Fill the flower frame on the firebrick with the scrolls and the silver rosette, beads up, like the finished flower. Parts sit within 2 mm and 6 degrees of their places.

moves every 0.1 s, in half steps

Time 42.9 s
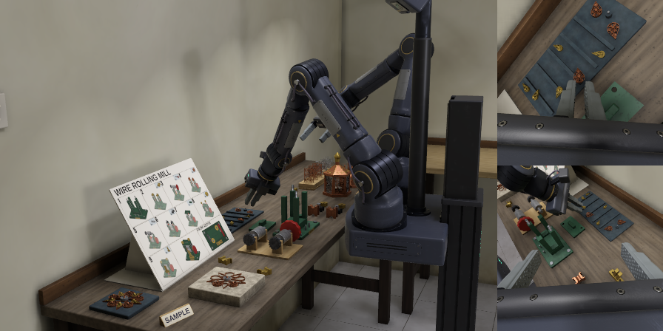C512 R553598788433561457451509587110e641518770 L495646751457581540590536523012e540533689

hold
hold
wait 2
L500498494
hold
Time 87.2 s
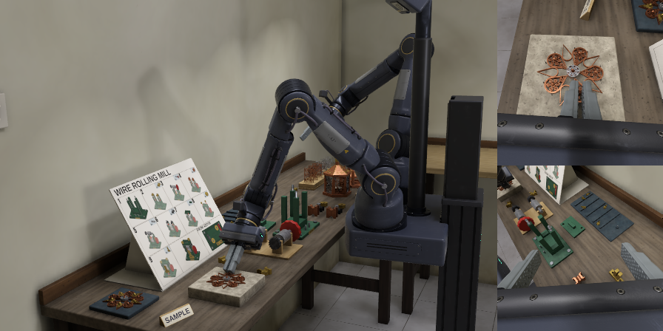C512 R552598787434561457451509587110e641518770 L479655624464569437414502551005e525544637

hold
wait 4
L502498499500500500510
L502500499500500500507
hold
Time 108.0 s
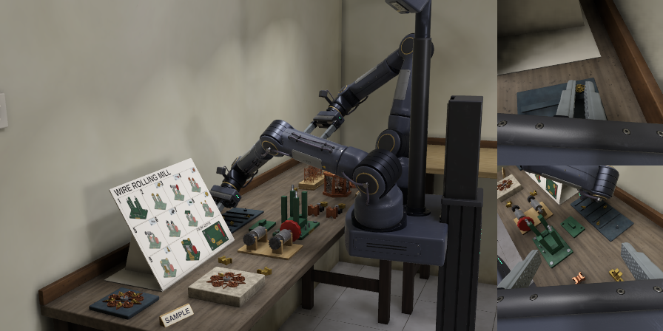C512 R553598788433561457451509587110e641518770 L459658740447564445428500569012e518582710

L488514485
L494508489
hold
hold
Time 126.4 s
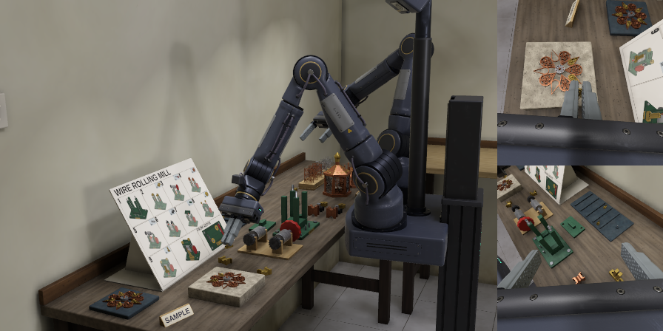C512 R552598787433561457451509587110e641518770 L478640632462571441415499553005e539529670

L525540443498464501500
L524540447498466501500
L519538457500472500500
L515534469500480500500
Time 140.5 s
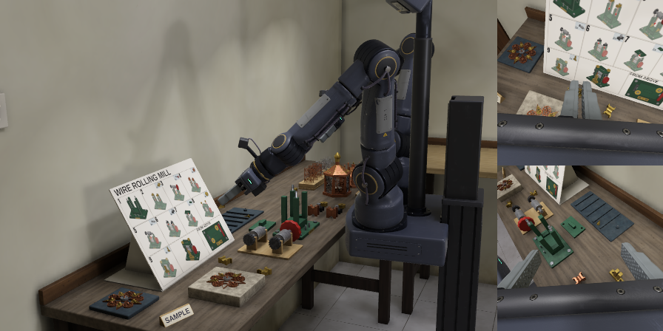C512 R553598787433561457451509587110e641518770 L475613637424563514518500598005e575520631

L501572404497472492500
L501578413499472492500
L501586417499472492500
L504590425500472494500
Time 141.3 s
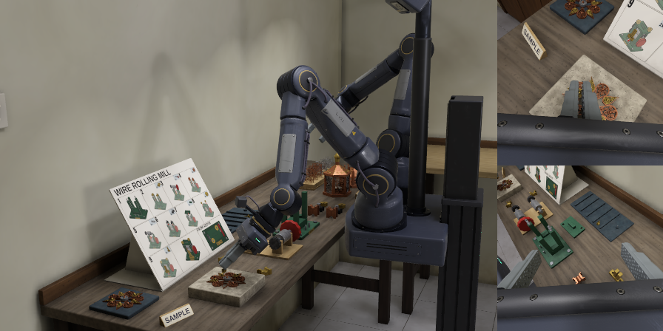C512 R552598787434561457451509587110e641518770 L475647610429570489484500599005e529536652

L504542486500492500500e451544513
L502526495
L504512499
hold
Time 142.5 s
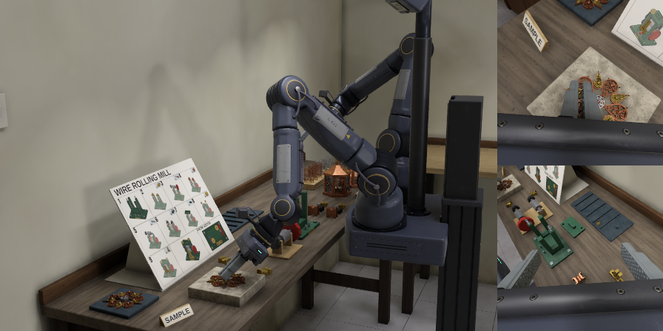C512 R552598787434561457451509587110e641518771 L475652609429570487482500598005e522543654

L503504501501500502500
L502508499
L502510499
L502508499
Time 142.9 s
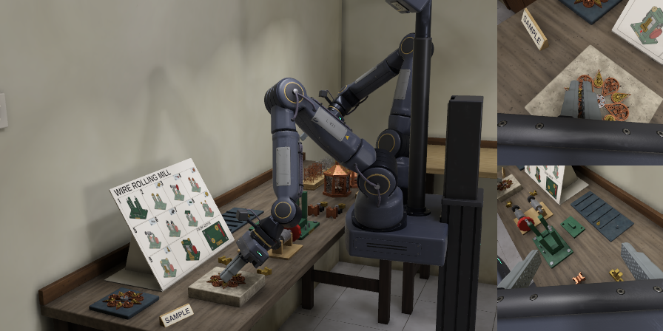C512 R552598787434561457451509587110e641518771 L476654609429569487482500598005e520544654

L502506499
L502504499
L502498499
hold
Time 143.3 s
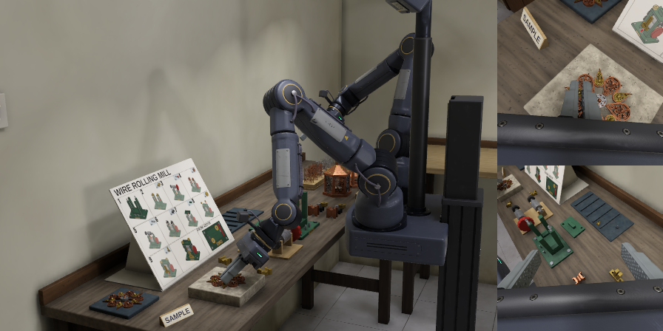C512 R552598787433561457451509587110e641518771 L475654609429569487482500598005e519545654

hold
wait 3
L502498499501500502510
L502498499503500501507
hold
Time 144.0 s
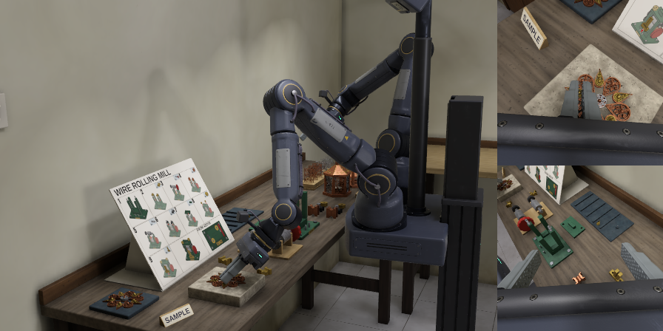C512 R552598787434561457451509587110e641518771 L475654609429569487482499598005e519545653

hold
hold
hold
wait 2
L503486501
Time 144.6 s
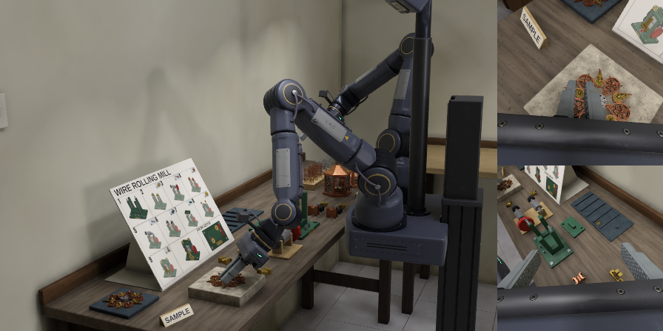C512 R552598787434561457451509587110e641518771 L475654609429569488482499598012e520545653

L503474508
L500462523500504500500
L494458542499510498500
L487458566499516498500
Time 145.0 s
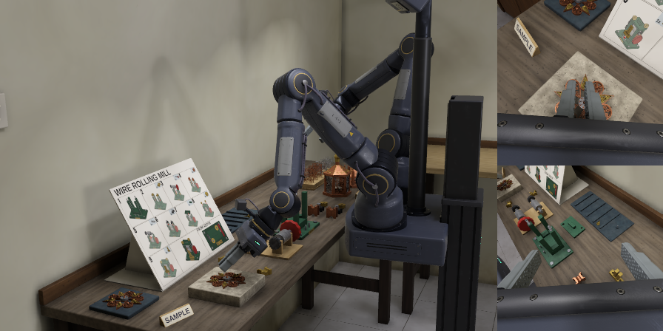C512 R552598787434561457451509587110e641518770 L474647615429570491486499599012e526538655

L482460589499520498500
L484466607499524498500
L487470617499526498500
L491474615501528497500
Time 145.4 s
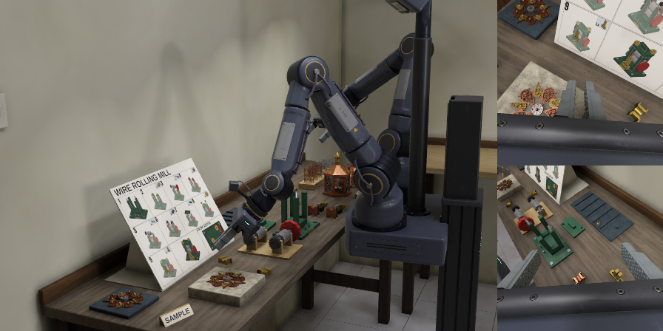C512 R552598787434561457451509587110e641518771 L471640637429571503503500600012e536530660

L495476620501530497500
L501480618499530498500
L507480623499532498500e533482522
L508480622499532496500e530484519
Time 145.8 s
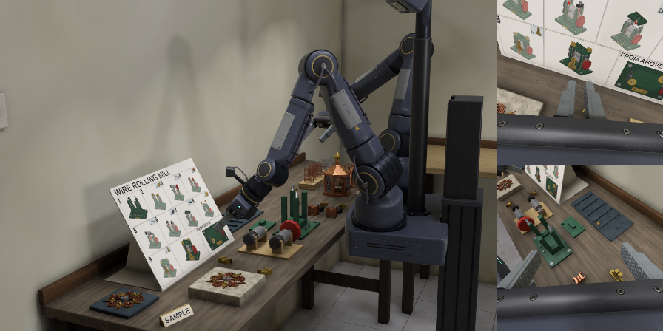C512 R552598787434561457451509587110e641518771 L471636662433572518525500597012e543525664

L512482621499532496500e527486512
L515484622499532498500e520490510
L519486621499534498500e516494509
L520488618499534498500
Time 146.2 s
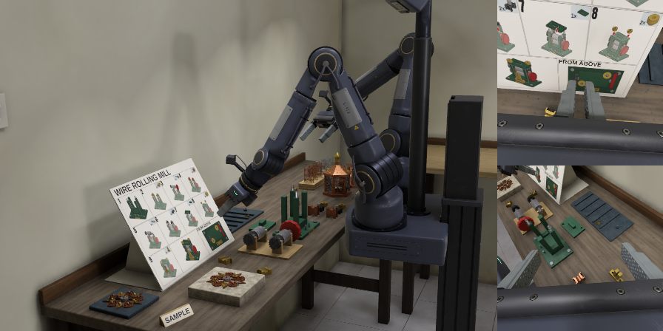C512 R552598787434561457451509587110e641518771 L473633687440574531547500588012e548523667

L522490617499532496500
L524494619499532496500
L527496620499532498500
L531498619499532498500
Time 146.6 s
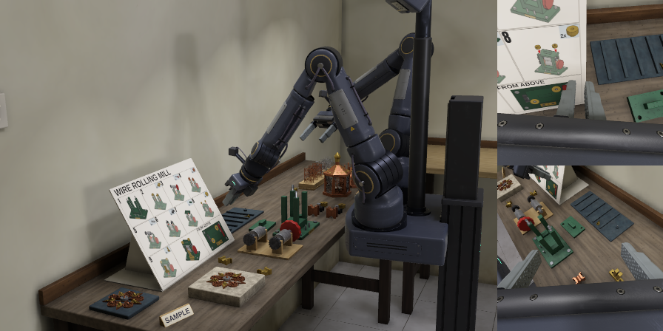C512 R552598787434561457451509587110e641518771 L478632712450575543566500576012e548523670

L532500616499532498500
L536508610499530498500
L540514609499528498500
L544520608499528498500e487520553
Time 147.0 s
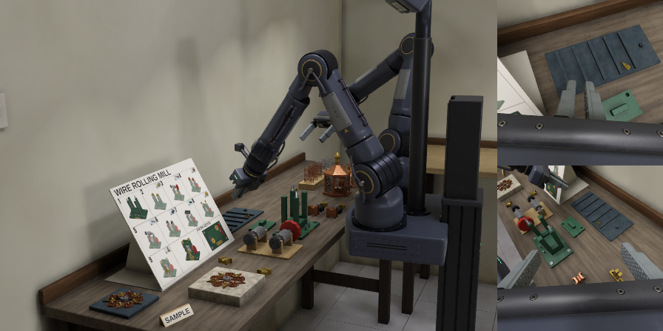C512 R552598787433561457451509587110e641518770 L484634732460576551578500562012e545526676

L547526606497528499500
L549532593497524499500
L548536583499522498500
L539538565500518500500
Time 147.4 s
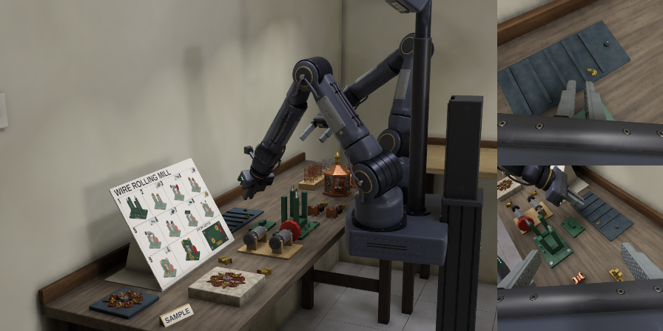C512 R553598788433561457451509587110e641518770 L494642755472578556589500546012e542531688

L531534546500514500500
L521528531
L510518516
L504510505
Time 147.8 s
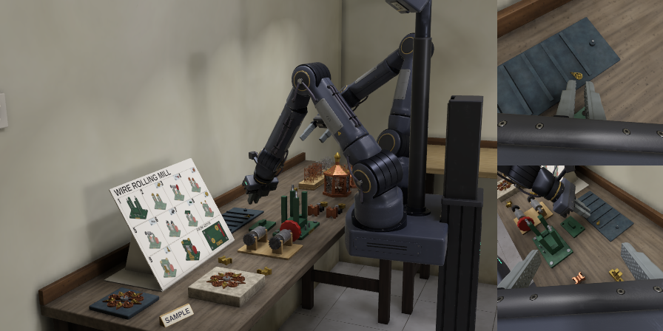C512 R553598788433561457451509587110e641518770 L498647761474578557591500541012e543535697

hold
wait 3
L501498497
L502498495
L502500495
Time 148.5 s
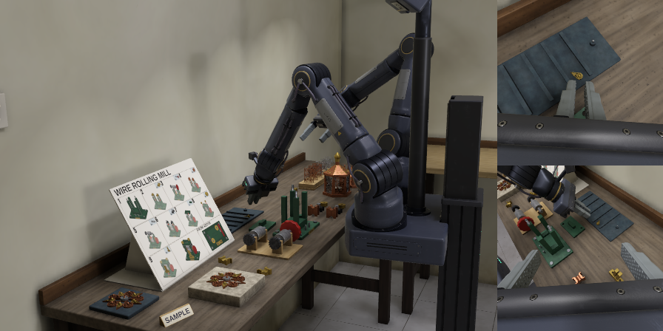C512 R553598788433561457451509587110e641518770 L498647761474578557591500542012e543536697

hold
hold
hold
L495518510503506501500
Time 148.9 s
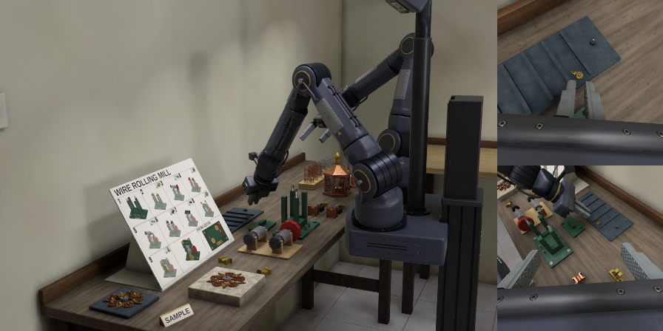C512 R553598787433561457451509587110e641518770 L498648761474578557591500541012e543536698

L490536525508512504500
L485546531508514504500
L485540529505512502500
L490534525503506501500
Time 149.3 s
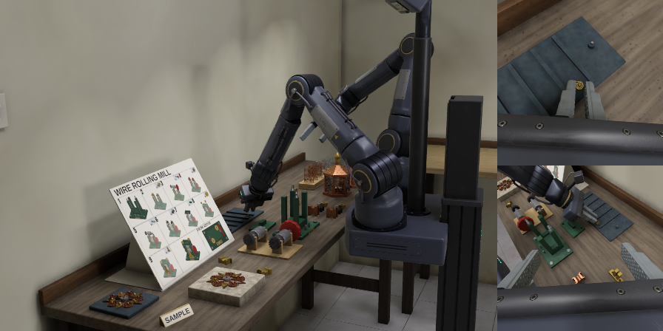C512 R552598788433561457451509587110e641518770 L495657767478575562594500533012e539544705

L494524519503502501500
L498516513
L496508508
L499504503
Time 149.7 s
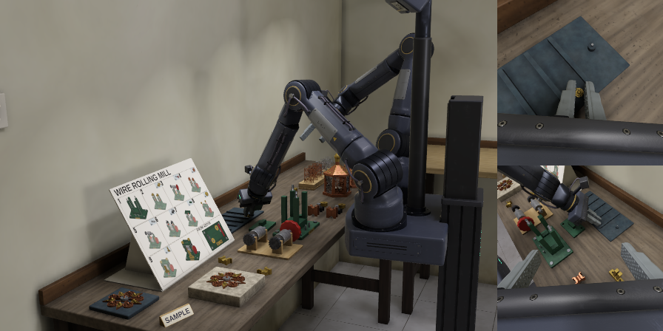C512 R553598788433561457451509587110e641518770 L494660770478574563595500533012e537548708

hold
hold
hold
L501498497500500500497
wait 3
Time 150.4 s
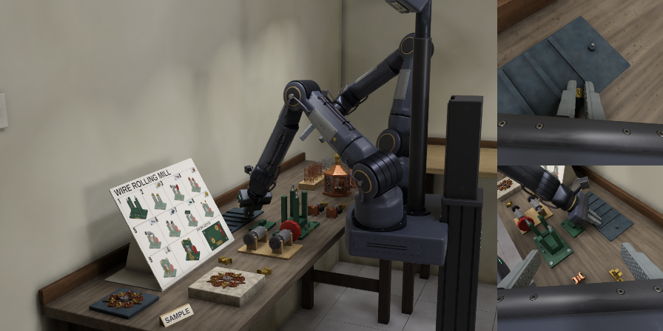C512 R553598788433561457451509587110e641518770 L494660770478574563594500533007e537549709

L501498497500500500497
hold
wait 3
L499498498500500500506
hold
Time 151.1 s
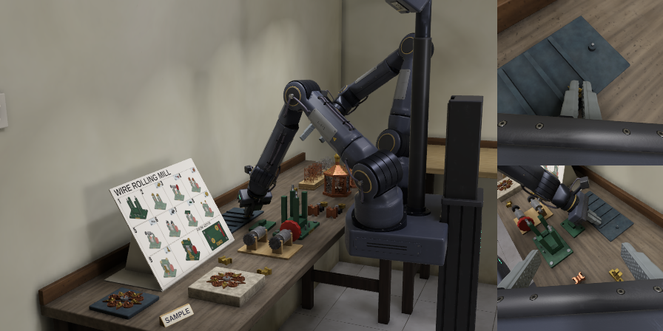C512 R553598788433561457451509587110e641518770 L494660770478575563594500533005e537548708

hold
L502498499
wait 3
L501488496
L499474492
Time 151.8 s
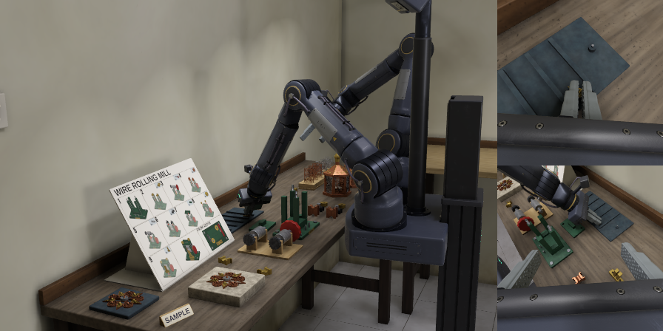C512 R553598788433561457451509587110e641518770 L494659770478575563594500533005e537548708

L493460481500492500500e514470480
L489454468500482500500
L483448451497472499500
L478444438495468498500
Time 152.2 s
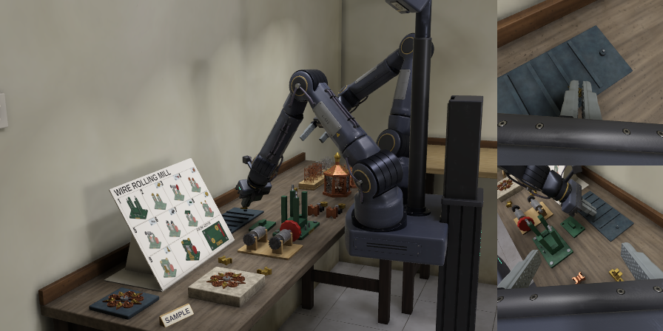C512 R553598788433561456451509587110e641518770 L491651764471575560590500543005e541540703

L474446431492464496500
L474448426492462496500
L474454426492460494500
L476458426493462492500
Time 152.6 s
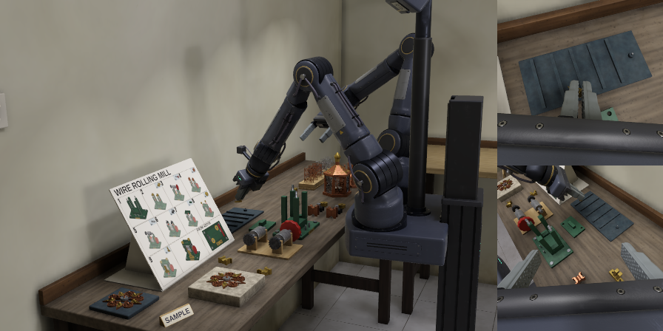C512 R553598788433561456451509587110e641518770 L485639748459580544573500568005e543531689

L474464426493462492500
L476468426493462492500
L479470427493462492500
L481474426493462492500
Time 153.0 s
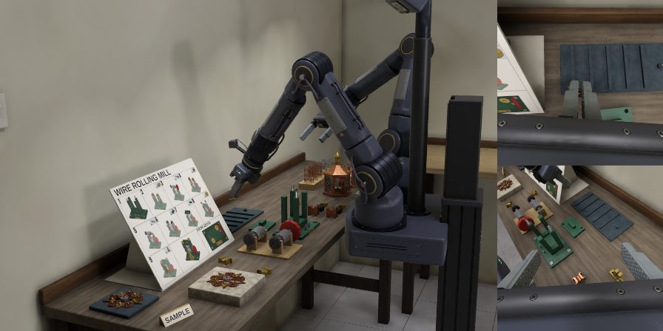C512 R553598787433561457451509587110e641518770 L480633732454584528552500585005e541528673

L481478428495462491500
L483482426497462491500
L482484424497460492500
L483490421497460492500
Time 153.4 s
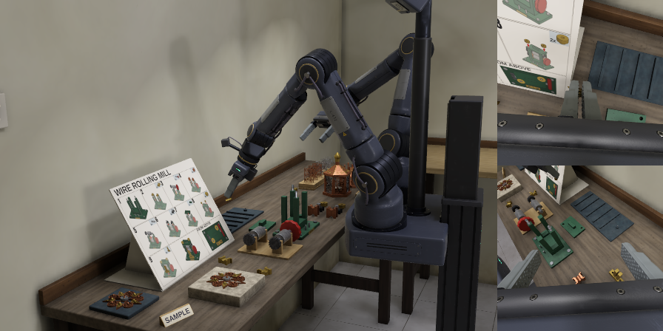C512 R552598787434561457451509587110e641518770 L477629717453587513527500596005e543526666

L486494422498460494500
L488498422498460494500
L490502423499460496500e509494495
L492504422499462498500e508494497
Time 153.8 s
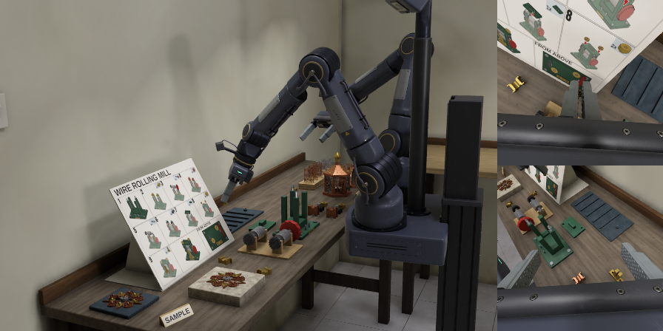C512 R552598787434561457451509587110e641518770 L474629703454589501501500600005e544525663

L494506422499462498500e508496497
L496508421500460500500
L497512425501460502500
L499514424499460503500
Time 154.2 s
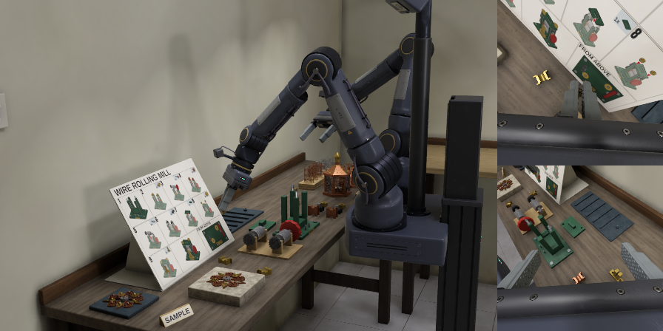C512 R553598787434561457451509587110e641518770 L473632685456589487470499595005e546524663

L501514423497462503500
L504514425498462505500
L505516424496460508500
L505516424494460508500
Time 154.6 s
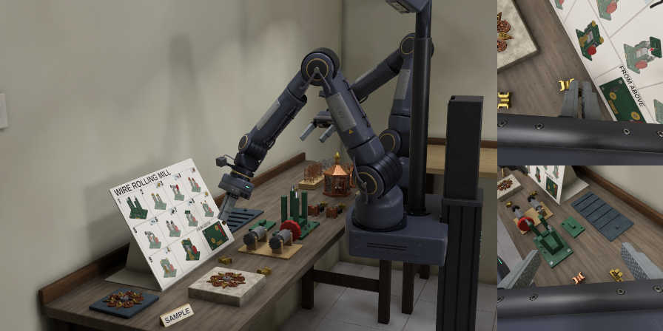C512 R553598787433561457451509587110e641518770 L474635672458587475448500585005e545524664

L505516424494462506500
L507516423494462506500
L511516422493462509500
L514514423492462507500
